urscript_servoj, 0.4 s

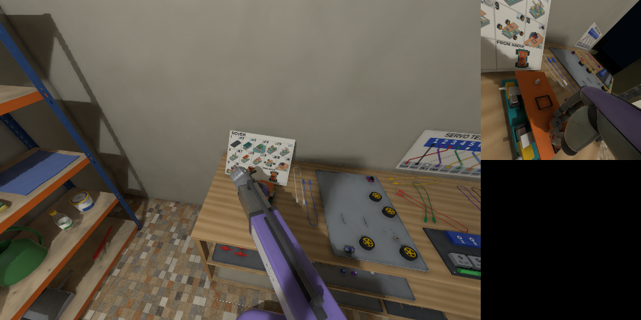R joints -28 83 122 -36 -89 99, 631 181 917, -1 0 -100, 36 -93 -1, 22, tips 15 29 122, 24 66 123, 5 65 123, -9 28 65, -17 30 57. Torso joints 691. Base. Camera 39 186 1680, 75 13 -65, 17 -99 0
servoj([-0.4840, 1.4503, 0.122, -0.6332, -1.5500, 1.7328])
rq_move(195)
set_thumb([0.015, 0.029, 0.122])
set_index([0.024, 0.066, 0.123])
set_middle([0.005, 0.065, 0.123])
set_ring([-0.009, 0.028, 0.065])
set_little([-0.017, 0.030, 0.057])
set_torso([0.691])
set_base([0.000, 0.000, 0.0000])

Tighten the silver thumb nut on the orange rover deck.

servoj([-0.3939, 1.4292, 0.033, -0.4690, -0.9542, 0.8511])
rq_move(174)
set_thumb([0.015, 0.025, 0.122])
set_index([0.024, 0.070, 0.123])
set_middle([0.005, 0.071, 0.123])
set_ring([-0.008, 0.028, 0.069])
set_little([-0.017, 0.031, 0.063])
set_base([0.000, 0.000, 0.0002])
